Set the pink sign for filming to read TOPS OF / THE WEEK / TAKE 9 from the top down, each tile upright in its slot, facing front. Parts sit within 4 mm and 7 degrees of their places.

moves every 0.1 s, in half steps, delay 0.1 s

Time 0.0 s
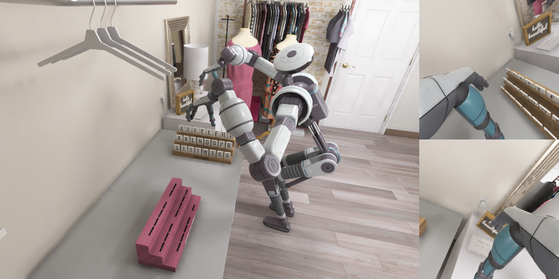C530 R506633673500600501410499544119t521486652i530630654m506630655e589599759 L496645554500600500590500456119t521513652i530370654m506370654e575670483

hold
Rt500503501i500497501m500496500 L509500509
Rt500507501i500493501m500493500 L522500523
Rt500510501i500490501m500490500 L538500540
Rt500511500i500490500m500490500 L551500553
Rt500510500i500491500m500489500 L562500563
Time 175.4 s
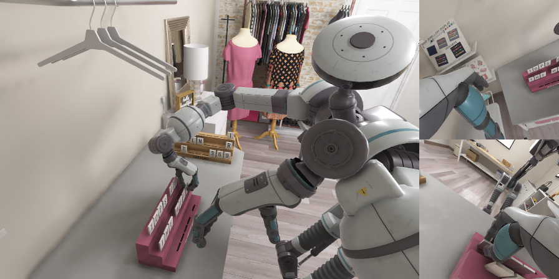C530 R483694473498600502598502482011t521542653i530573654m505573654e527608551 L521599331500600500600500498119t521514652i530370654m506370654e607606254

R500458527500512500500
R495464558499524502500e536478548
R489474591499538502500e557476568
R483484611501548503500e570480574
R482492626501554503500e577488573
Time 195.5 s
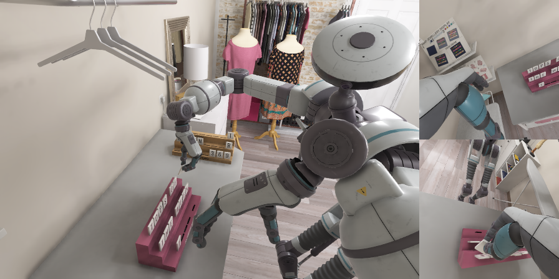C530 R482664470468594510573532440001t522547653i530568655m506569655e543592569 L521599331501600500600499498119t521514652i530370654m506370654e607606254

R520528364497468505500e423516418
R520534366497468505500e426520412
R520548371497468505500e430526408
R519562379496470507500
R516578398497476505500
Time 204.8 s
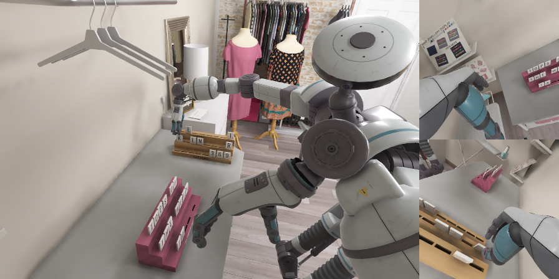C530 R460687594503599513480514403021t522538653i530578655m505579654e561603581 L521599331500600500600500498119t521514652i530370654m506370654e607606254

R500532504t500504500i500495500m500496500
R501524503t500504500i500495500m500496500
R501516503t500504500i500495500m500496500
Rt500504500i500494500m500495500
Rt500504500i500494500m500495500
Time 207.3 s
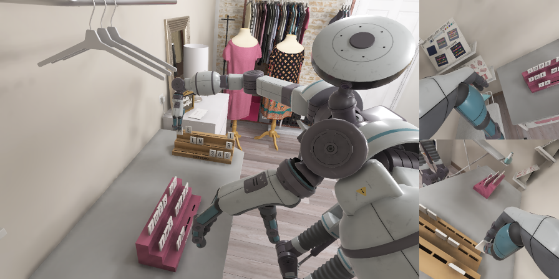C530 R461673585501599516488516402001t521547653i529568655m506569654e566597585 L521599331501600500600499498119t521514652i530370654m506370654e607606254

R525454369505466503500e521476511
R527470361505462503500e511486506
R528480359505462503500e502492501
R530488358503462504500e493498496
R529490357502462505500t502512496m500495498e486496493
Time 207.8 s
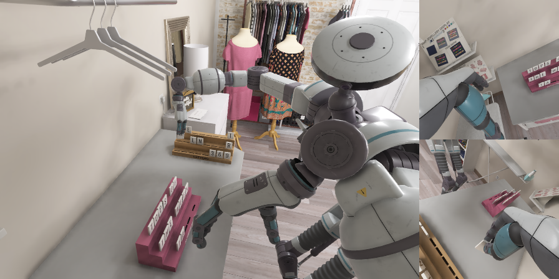C530 R468663552491598520517522404001t521547653i529568655m506569654e572592587 L521599331501600500600499498119t521514652i530370654m506370654e607606254

R530496358503462504500e472496488
R530502358503462504500e464500483
R529502357502462505500e459502479
R528498359502462505500e449500472
R528502359502462505500e444502469
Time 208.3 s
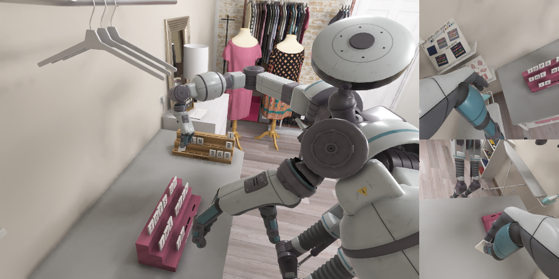C530 R475662515479596519547527416001t521547653i529568655m505569654e565591584 L521599331500600500600500498119t521514652i530370654m506370654e607606254

R529504360500462504500e440504464
R529504360499462506500e436504458
R529504360499462506500e431504451
R530514363499462506500e427510445
R528518363499462506500e423512436
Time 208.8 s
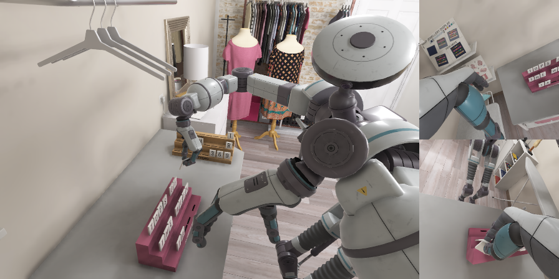C530 R482663479469594511571531437001t521547653i529567655m505569654e549591574 L521599331501600500600499498119t521514652i530370654m506370654e607606254

R527524365498462508500e424514429
R528536368498464508500e425518423
R527552374497466505500e429528420
R525566382497468505500e436540420
R520582400497472505500e448546426
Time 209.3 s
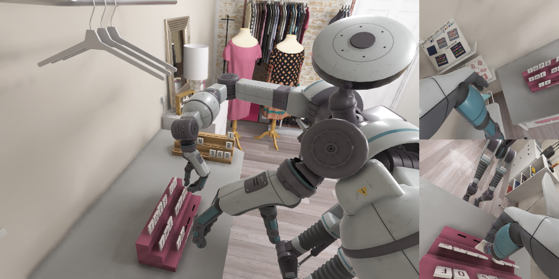C530 R489673445462592499586535462001t521547653i529567655m505569654e529596555 L521599331501600500600499498119t521514652i530370654m506370654e607606254

R514592424497478505500e462550438
R510594454498486504500e479550458
R505584478e492546476
R501564494497498501500e501534489
R500550500e504524497
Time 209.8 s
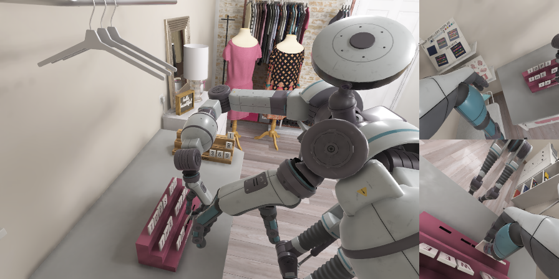C530 R492695430459591493589538474001t521547653i529567655m505569654e520608540 L521599331500600500600500498119t521514652i530370654m506370654e607606254

R501526503e503512499
R502510501
hold
hold
hold
R500504500502502501500
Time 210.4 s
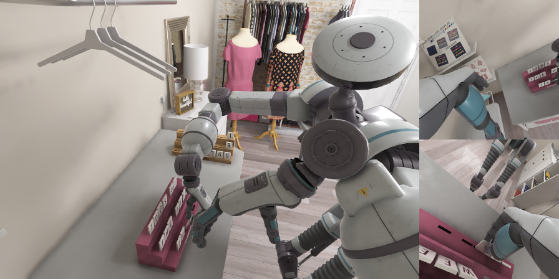C530 R492699430460591492589537474001t521547653i529567655m505569654e520611540 L521599331500600500600500498119t521514652i530370654m506370654e607606254

R503508499503502504500
R504510497503502504500
R504508497
R500508500
R500508500
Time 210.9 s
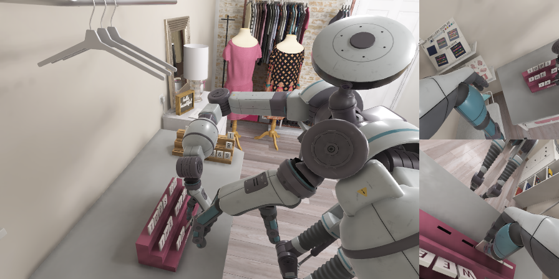C530 R493701429458590494588539473001t521547653i529567655m505569654e520612539 L521599331500600500600500498119t521514652i530370654m506370654e607606254

R500508500
R500508500
R500508500
R500500500
hold
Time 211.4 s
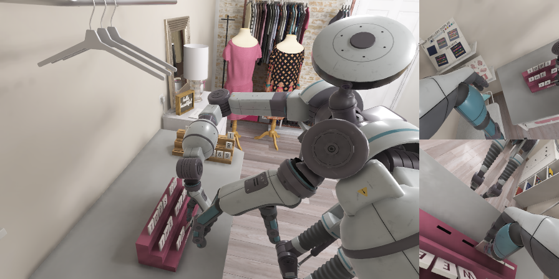C530 R493703429458590494588539473001t521547653i529567655m505569654e520613539 L521599331500600500600500498119t521514652i530370654m506370654e607606254

hold
hold
hold
hold
R498498504497498487500
R495496506496496478500t503512497i500489496m501494497
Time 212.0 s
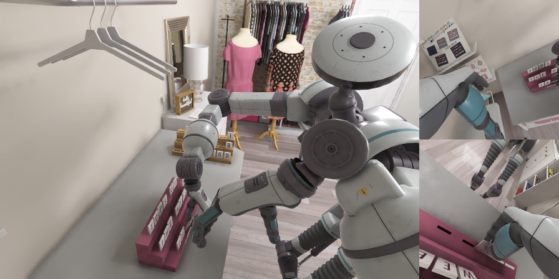C530 R493703429458591494588539473001t521546653i529567655m505569655e520613539 L521599331500600500600500498119t521514652i530370654m506370654e607606254

R489496508493496474500
R489498508495496475500
R484500505498496474500
R479504501503496472500
R479510493511498474500
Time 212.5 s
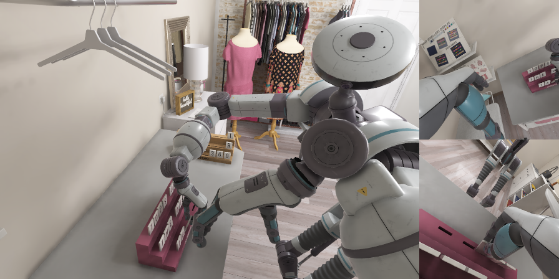C530 R490702431483598490596514476001t522546653i530567655m506568654e519616535 L521599331500600500600500498119t521514652i530370654m506370654e607606254

R480516487520498479500e464500430
R485520485520500488500
R489520490516500495500
R496514495
hold
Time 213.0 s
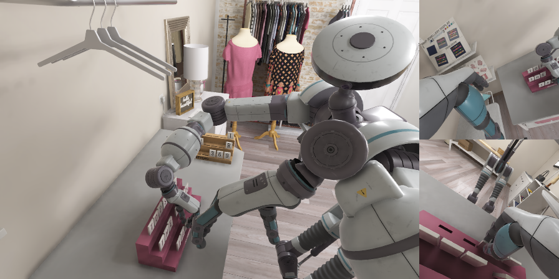C530 R487705429494600502597507478001t522546653i530566655m506568654e513617524 L521599331501600500600499498119t521514652i530370654m506370654e607606254

R501506503502500501500
hold
Rt502510497i499493497m500497498
R497508501t501503499i500497499m500499499
R496506503t500499500i500501500m500501500
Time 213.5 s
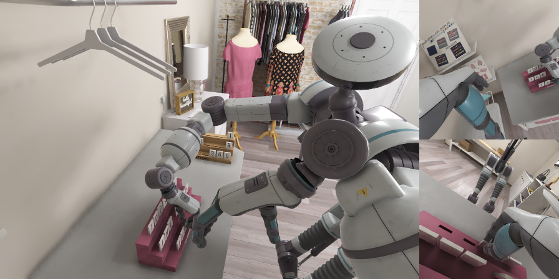C530 R487705429494600503597507478001t522545653i530567655m506568654e513617522 L521599331500600500600500498119t521514652i530370654m506370654e607606254

R496506503
Ri500501500m500501500
Rt500499500i500501500m500502500
R500498500t500497500i500503500m500504500
R500496500t500493499i500509499m500507500
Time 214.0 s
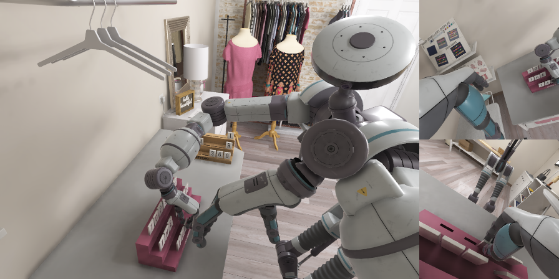C530 R487706429493600503597507478006t522543654i530569655m506570654e513617522 L521599331500600500600500498119t521514652i530370654m506370654e607606254

R500492500t500492500i500512500m500509501
R503476499t500495500i500509500
R504456500
R503432511500504500500e501462523
R500418527500508500500e507452539
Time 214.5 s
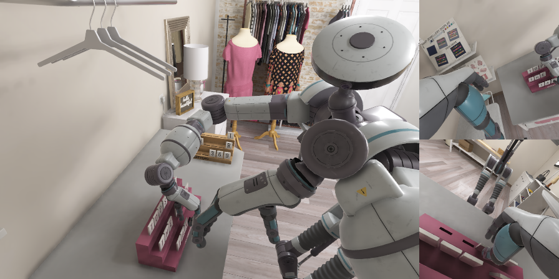C530 R487699429493600503597507478024t522536653i530580654m506579655e513615523 L521599331501600500600499498119t521514652i530370654m506370654e607606254

R494412560500516500500e522448567
R493418591500522500500e540454593
R490430619500530500500e558458611
R489448634500534500500e570468613
R487462642500536500500e580474611
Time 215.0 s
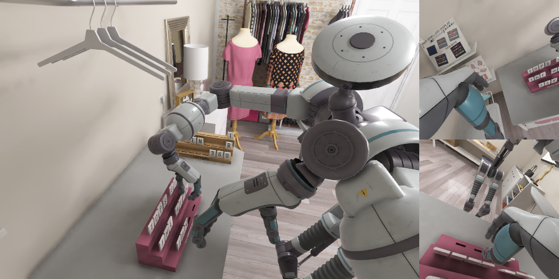C530 R485678453493600504590508457024t522536653i530580654m506579655e524601548 L521599331500600501600500498119t521514652i530370654m506370654e607607254

R489474643500536500500e585480605
R489484643502536501500e588484595
R488488645502538501500e588488583
R487490647502538501500e586488574
R489498647502536501500e585490566
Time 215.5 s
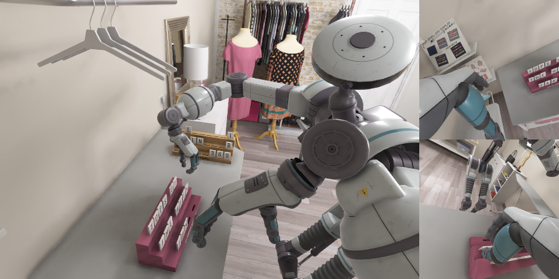C530 R483673487494600507573509432024t522536653i530580654m506579655e542597569 L521599331500600501600500498119t521514652i530370654m506370654e607607254

R488498645502536501500e582490558
R488498645502538501500e577488551
R488500645502538501500e570490543
R488500645504538502500
R488498645504536502500
